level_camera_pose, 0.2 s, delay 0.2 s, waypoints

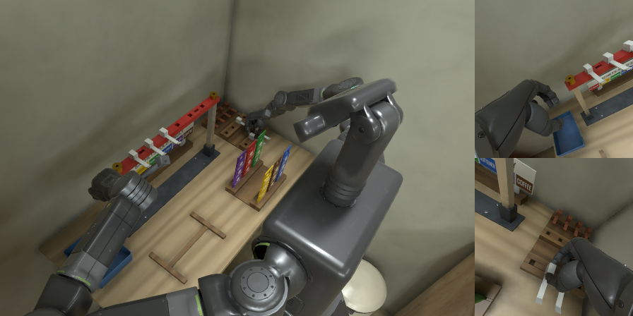R 187 1079 1098, -3 98 -21, -80 11 58, 7, tips 15 31 124, 15 62 125, 6 44 69, -10 40 61, -21 39 55. L -216 804 561, -1 98 22, 80 14 -58, 31, tips 15 -23 125, 24 -70 125, 6 -70 125, -10 -40 66, -22 -39 59. Base. Camera 1127, 8 74 66, 99 -11 0
R547770524497598479420511558007t500500500i500500500m500500500r500500500l500500500 L446701390499598522580514442031t500500500i500500500m500500500r500500500l500500500 B500500500

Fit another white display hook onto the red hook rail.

R544753521499598479419511558000t501519494i503481493m500500496r500501497l500501497 L446701390499597522580514442031t500499499i501500500m500501500r500499500
